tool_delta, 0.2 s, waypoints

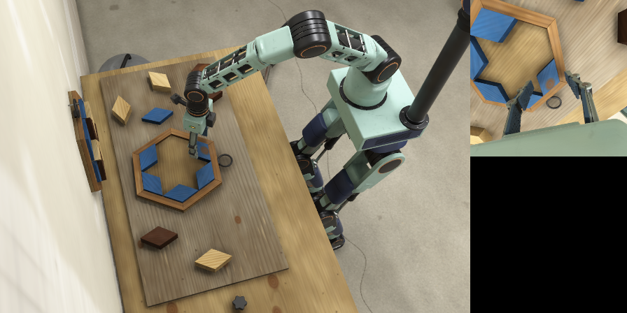R -50 1433 904, 0 100 -1, 32 1 95, 79. Base. Camera 1509, 4 86 51, 100 -5 0

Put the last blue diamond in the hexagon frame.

R537516486500500497502 B500500500
